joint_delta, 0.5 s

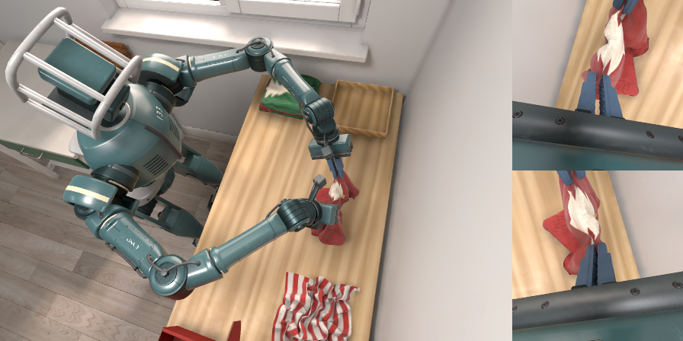R joints 96 23 -95 71 -82 52 -43, 642 -31 216, 39 46 -80, 91 -11 39, 3. L joints 93 28 -87 73 -89 60 -44, 642 78 219, 40 -40 -83, -91 -11 -39, 7. Torso joints 358. Base. Camera 627 -311 1045, -25 37 -89, 94 29 -14

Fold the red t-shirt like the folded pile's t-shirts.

R465542467603446449564499 L455548474605454456563501 B500500500
